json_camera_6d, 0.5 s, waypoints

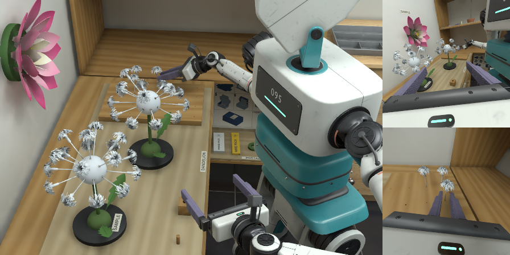R -120 -208 2080, -83 19 52, 35 -56 75, 23. L 49 148 1239, -39 -41 83, 92 -23 32, 128. Base. Camera 1924, 1 -80 -60
{"right": {"position": [-0.120, -0.208, 2.080], "rotation": [-0.435, -0.808, -0.398, 0.347, -0.559, 0.753], "gripper": 0.023}, "left": {"position": [0.049, 0.148, 1.239], "rotation": [-0.060, -0.884, -0.464, 0.918, -0.231, 0.321], "gripper": 0.128}, "base": [0.000, 0.000, 0.000]}

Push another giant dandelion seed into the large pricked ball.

{"right": {"position": [-0.142, -0.202, 2.094], "rotation": [-0.437, -0.808, -0.394, 0.350, -0.557, 0.753], "gripper": 0.023}, "left": {"position": [0.049, 0.147, 1.239], "rotation": [-0.060, -0.883, -0.466, 0.921, -0.229, 0.316], "gripper": 0.128}, "base": [0.000, 0.000, 0.000]}
